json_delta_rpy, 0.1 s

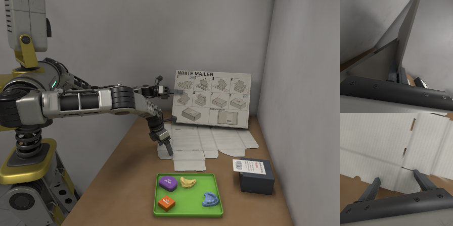R 537 23 18, 30 9 -95, 29 -96 0, 90. L 698 331 181, 92 -39 3, -35 -80 49, 3. Base. Camera 336 -946 641, 21 89 -41, 97 -23 -1

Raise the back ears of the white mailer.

{"right": {"position": {"x": -22.7, "y": 6.4, "z": 0.0}, "rotation": {"roll": 0.0, "pitch": -0.1, "yaw": -1.1}}, "left": {"grip": 0.00}}
